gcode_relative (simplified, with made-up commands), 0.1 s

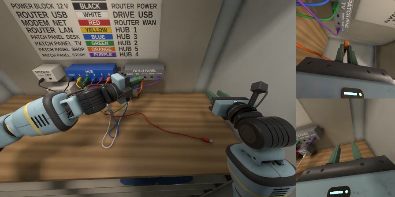R 531 -270 212, 98 0 -20, 0 -100 -1, 34. L 593 35 234, 72 -69 -8, 2 -9 100, 12. Base. Head 0 40. Camera 189 0 474, 76 0 -64, 0 -100 0

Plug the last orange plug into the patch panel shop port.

T2 G91 G1 X8.9 Y-9.8 Z-6.6 A-1.6 B0.0 C-0.3 S0.0
